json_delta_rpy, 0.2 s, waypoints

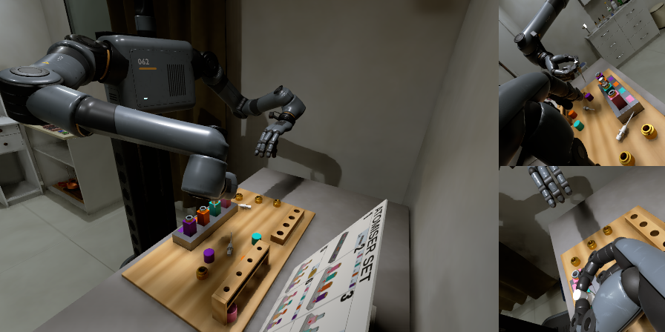R 469 -99 177, -86 15 -48, 33 89 -31, 1, tips 17 33 107, 25 56 109, 6 45 63, -14 43 56. L 447 193 181, 5 -34 -94, -12 93 -35, 96, tips 17 13 122, 29 -106 123, 6 -107 125, -18 -107 121. Camera 925 -482 493, -58 70 -40, 76 65 4

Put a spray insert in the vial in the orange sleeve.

{"right": {"position": {"x": -30.8, "y": -7.9, "z": -7.0}, "rotation": {"roll": 1.9, "pitch": 16.5, "yaw": -0.8}, "grip": 0.00, "thumb": {"thumb_x": 1.0, "thumb_y": 5.0, "thumb_z": -2.0}, "index": {"index_x": 0.0, "index_y": -6.0, "index_z": -3.0}, "middle": {"middle_x": 0.0, "middle_y": 0.2, "middle_z": 0.6}, "ring": {"ring_x": 0.0, "ring_y": 0.0, "ring_z": -0.1}}, "left": {"position": {"x": -0.1, "y": -0.6, "z": 0.2}, "rotation": {"roll": 0.1, "pitch": -0.5, "yaw": 0.7}, "thumb": {"thumb_x": -0.1, "thumb_y": -0.1, "thumb_z": 0.0}, "middle": {"middle_x": 0.0, "middle_y": 0.1, "middle_z": 0.0}, "ring": {"ring_x": 0.0, "ring_y": -0.1, "ring_z": 0.0}}}
